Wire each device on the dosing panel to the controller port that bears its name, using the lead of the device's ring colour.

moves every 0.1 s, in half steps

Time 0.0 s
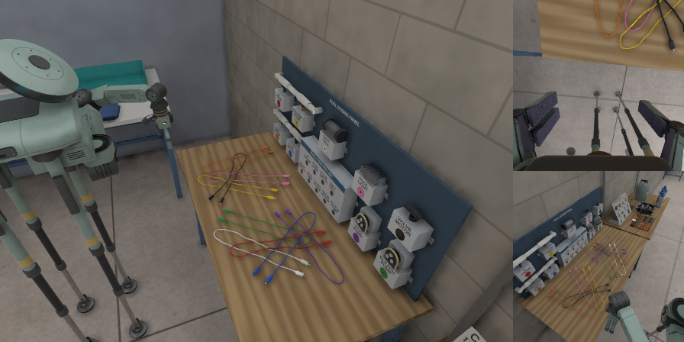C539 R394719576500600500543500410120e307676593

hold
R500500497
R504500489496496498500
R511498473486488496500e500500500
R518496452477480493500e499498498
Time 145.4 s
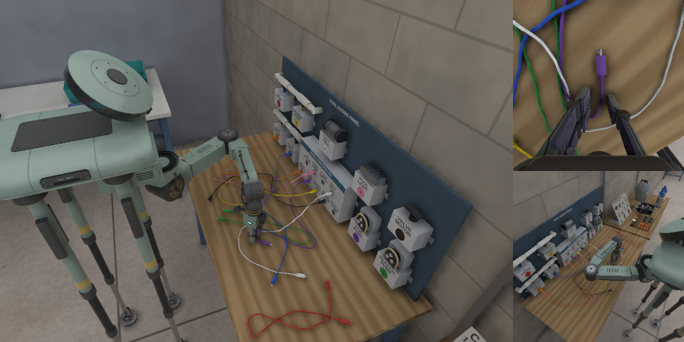C539 R496764471500600500458500409030e468707558

R500434500
R500444500
R500462500
R500480500
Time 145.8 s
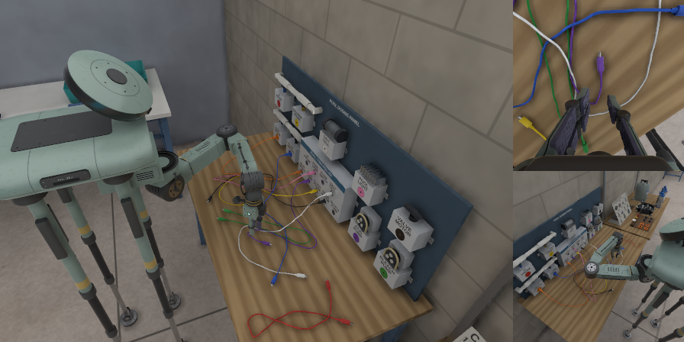C539 R496752471500600500458500409030e469701557

hold
hold
hold
R518498491499498496500
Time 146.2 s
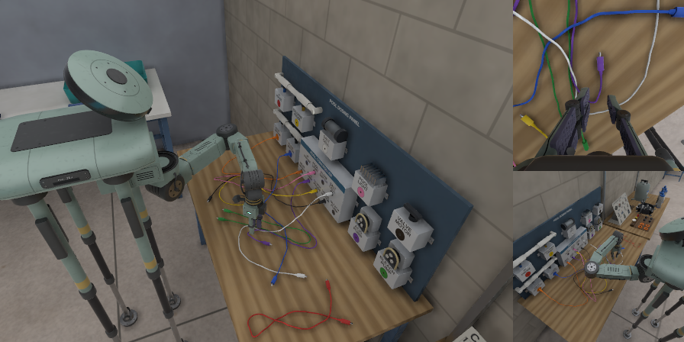C539 R496752471501600500458500409030e469701557

R538494480495496491500
R551496471492492483500e512494490
R556498470491492479500
R541504477493494482500
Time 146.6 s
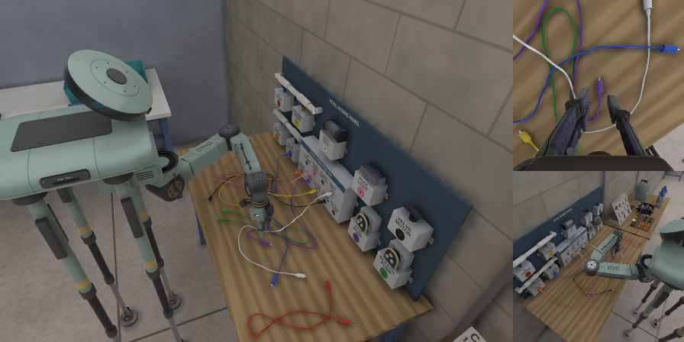C539 R507751466512599495463500407030e472700554

R521508488496496488500
R507506497
R502502499
R500500500499500498500
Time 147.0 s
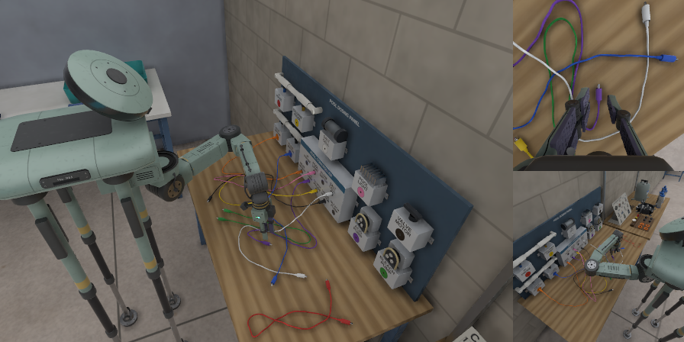C539 R509752465516599494464500407030e472701554

hold
R500500500
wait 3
R500502500
hold
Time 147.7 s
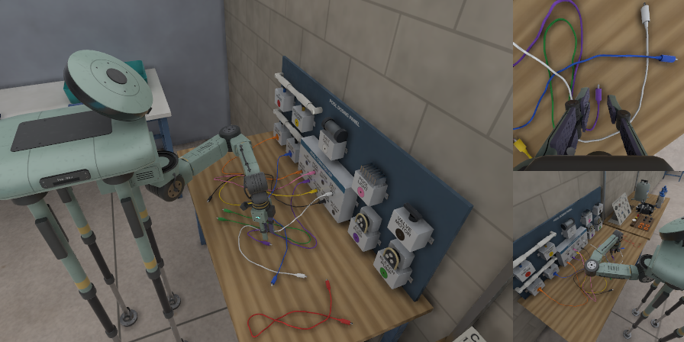C539 R509752465516598494464500407030e472701554

hold
hold
R493514503
R484528505
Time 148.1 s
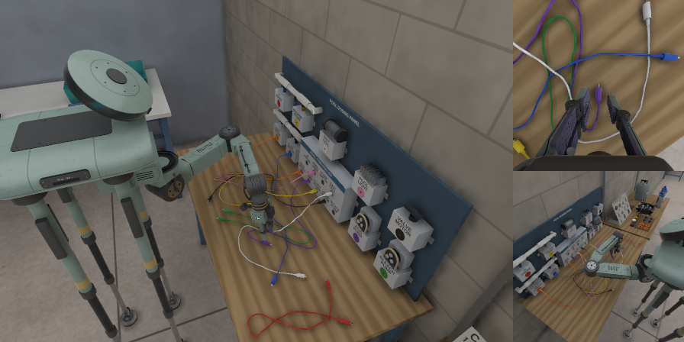C539 R508754465517598494464500407030e472702555

R482542507
R488548504
R494548502
R498538501
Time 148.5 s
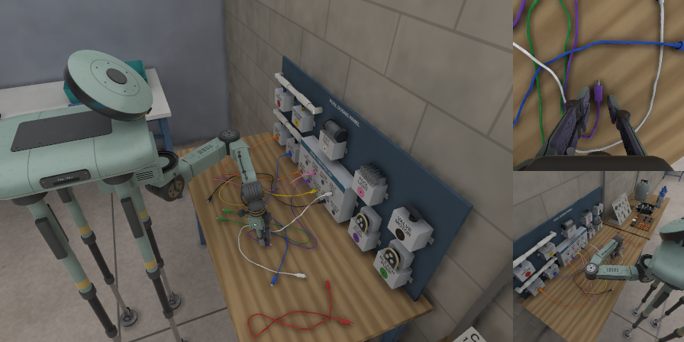C539 R505763466516598494464500407030e470707556

R500526500
R500516500500500500470
Re500494500
hold
